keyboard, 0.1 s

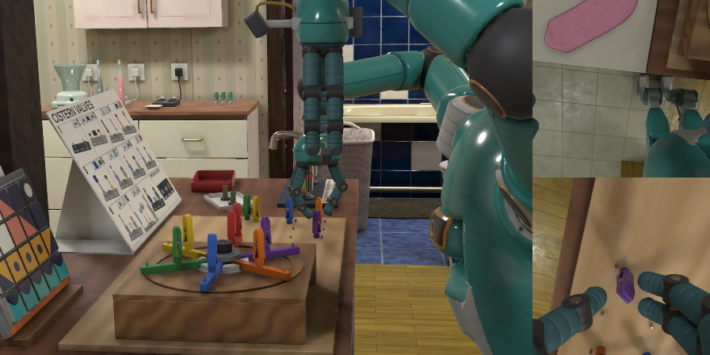R 93 396 1594, 1 100 0, -97 1 -22, 24, tips 0 -20 146, 12 21 147, -12 21 147. L 60 142 925, 0 100 0, 5 0 100, 126, tips 0 75 145, 12 -74 147, -12 -74 147. Base. Camera 466, 0 20 98, 100 2 0

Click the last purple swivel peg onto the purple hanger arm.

R> f2 x10 thumb 0 2 0 index 0 -1 0 middle 0 -1 0
